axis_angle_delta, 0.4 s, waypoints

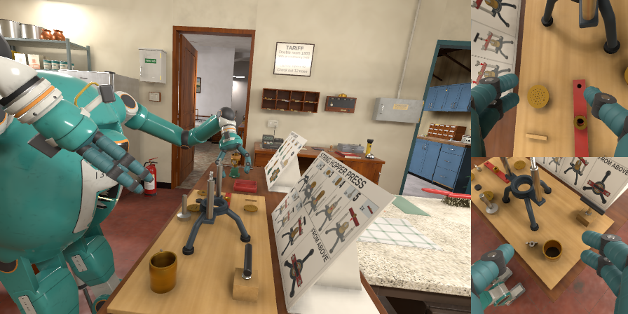R 355 -260 267, 47 52 -71, 75 -66 0, 72, tips 0 -47 146, 12 42 147, -12 42 147. L 504 175 162, 27 -52 -81, -95 -1 -31, 70, tips 0 46 146, 12 -41 147, -12 -41 147. Base. Camera 563 -615 395, -8 97 -22, 99 9 7

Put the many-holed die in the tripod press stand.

right position: 1.1 1.3 -7.4; rotation: -0.69 0.69 -0.22 10.9; gripper: 6.4; thumb: 0.0 0.5 0.0; index: 0.0 -0.3 0.0; middle: 0.0 -0.3 0.0
left position: 1.9 0.3 -3.5; rotation: 0.81 -0.37 0.46 16.7; gripper: 6.7; thumb: 0.0 -0.3 -0.1; index: 0.0 0.2 0.0; middle: 0.0 0.2 0.0
base: 0.0 0.0 0.0
